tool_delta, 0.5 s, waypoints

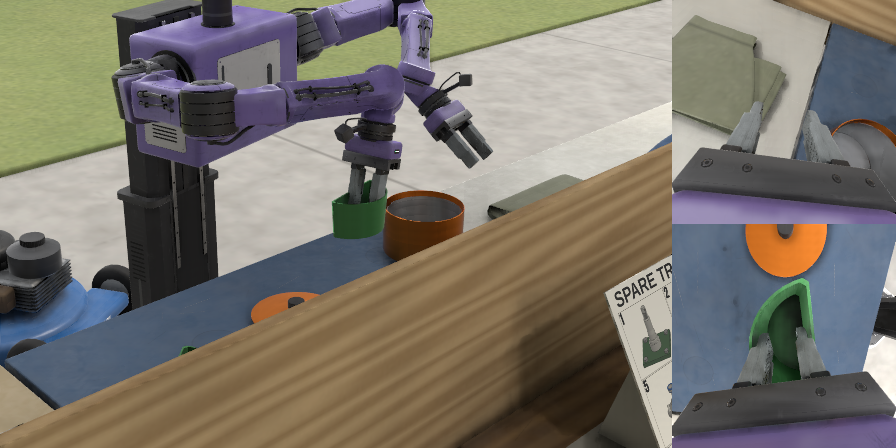R 55 742 1734, -14 97 -21, -85 -1 53, 32. L 295 743 1991, 63 64 -44, -58 1 -82, 52. Base. Camera 902, 0 41 91, 100 0 0

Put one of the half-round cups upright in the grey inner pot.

R371454460495499522506 L500500500500500500499 B500500500
